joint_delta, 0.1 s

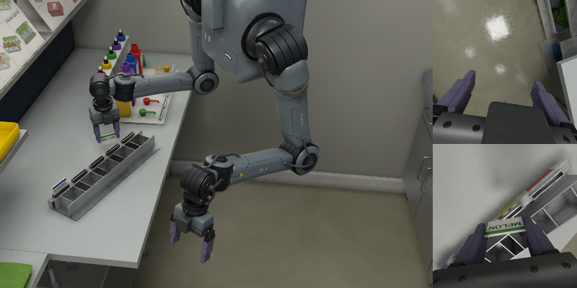R joints -9 2 6 108 13 -100 -109, 376 -310 106, 0 0 -100, -100 -1 0, 59. L joints -18 3 9 124 20 -98 -2, 343 351 165, 16 7 -99, 42 -91 0, 94. Torso joints 581. Base. Camera 693 1194 1183, -36 -72 -60, -90 44 1

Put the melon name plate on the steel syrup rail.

R558495468445440502437490 L500499501500500500499500 B500500500
